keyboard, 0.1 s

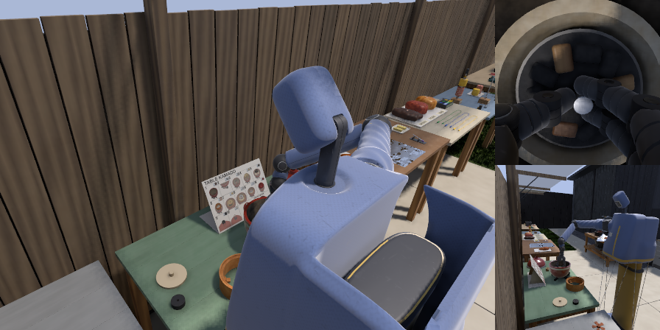R 154 1086 1240, -8 100 3, -47 -6 88, 1, tips 0 -13 176, 15 6 177, -15 14 178. Base. Camera 1211, 2 51 86, 100 -3 0

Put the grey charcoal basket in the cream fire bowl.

> f1 z5 thumb 0 -2 0 index 0 2 0 middle 0 2 0
